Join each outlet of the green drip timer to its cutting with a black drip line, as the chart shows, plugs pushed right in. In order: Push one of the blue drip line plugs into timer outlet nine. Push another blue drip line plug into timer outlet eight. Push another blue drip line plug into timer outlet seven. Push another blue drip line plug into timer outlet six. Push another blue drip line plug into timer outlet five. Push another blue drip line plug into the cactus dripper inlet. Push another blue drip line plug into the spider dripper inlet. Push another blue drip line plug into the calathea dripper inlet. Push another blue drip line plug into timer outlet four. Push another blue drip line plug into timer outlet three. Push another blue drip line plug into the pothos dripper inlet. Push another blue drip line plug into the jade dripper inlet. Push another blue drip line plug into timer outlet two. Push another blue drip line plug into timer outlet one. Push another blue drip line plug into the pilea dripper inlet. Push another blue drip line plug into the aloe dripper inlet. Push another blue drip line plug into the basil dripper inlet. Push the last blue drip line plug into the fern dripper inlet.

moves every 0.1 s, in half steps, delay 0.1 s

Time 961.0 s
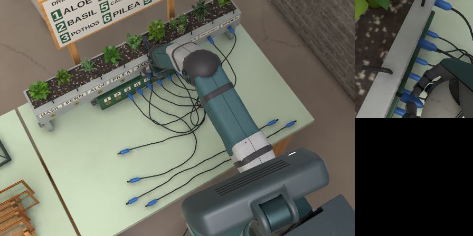C565 R469890472433575500572564528002t518534606i520557608m507546563e514768409

R492500516i503484490
R490498517
R484494515
R486496516
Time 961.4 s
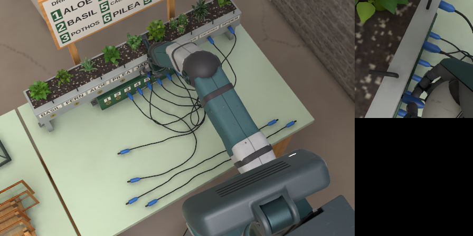C565 R468890474434575500572564528002t516535606i519557608m507546563e514770410

R491500518
R495500511
R497498501
R498498499
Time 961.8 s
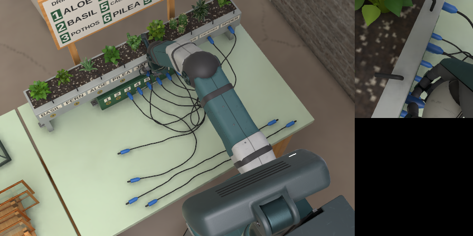C565 R468890475433575501572564528001t516535605i519557608m507546563e514770410

hold
hold
Rt503512494i502488494
Rt501504498i501496498
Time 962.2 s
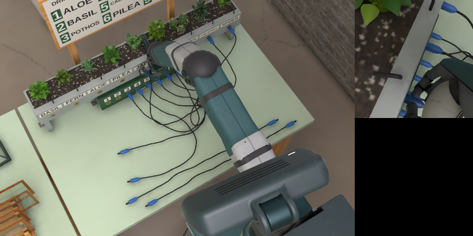C565 R468890475433575501572564528001t517535606i519557608m507546563e514770410

R499498502t500499500i500501500
R502496501t499496501i498503500
R518486495504490500500t500494500i499505499
R541472488510478498500t499492500i498509499m500499505
